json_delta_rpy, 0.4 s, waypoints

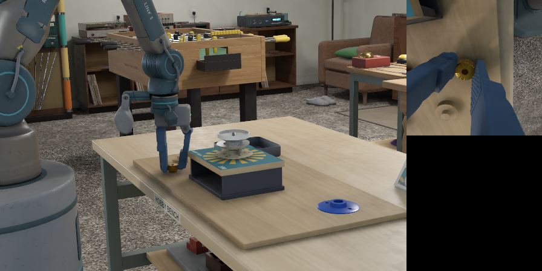R 427 152 31, 0 0 -100, -91 42 0, 24. Camera -70 -1352 460, 36 91 -22, 93 -37 -4

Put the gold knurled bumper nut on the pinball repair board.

{"arm": {"position": {"x": -0.4, "y": 0.0, "z": -2.1}, "rotation": {"roll": 0.0, "pitch": 0.1, "yaw": 0.9}, "grip": 0.44}}
